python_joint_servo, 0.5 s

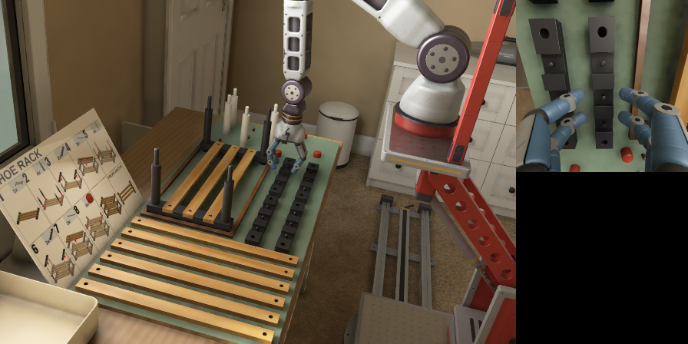R joints 7 58 130 1 -7 -8, 538 -47 67, -1 0 -100, 100 0 -1, 46, tips 18 -31 147, 18 31 147, -18 31 147, -18 -31 147. Torso joints 573. Base. Camera 327 1425 855, 17 -86 -49, -96 -25 11
arm.servo_j([0.125, 1.009, 2.263, 0.016, -0.125, -0.144])
arm.gripper.move(0.046)
arm.move_thumb(0.018, -0.031, 0.147)
arm.move_index(0.018, 0.031, 0.147)
arm.move_middle(-0.018, 0.031, 0.147)
arm.move_ring(-0.018, -0.031, 0.147)
torso.move(0.573)
base.move(0.000, 0.000, 0.000)

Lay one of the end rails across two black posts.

arm.servo_j([0.125, 1.059, 2.236, 0.027, -0.157, -0.154])
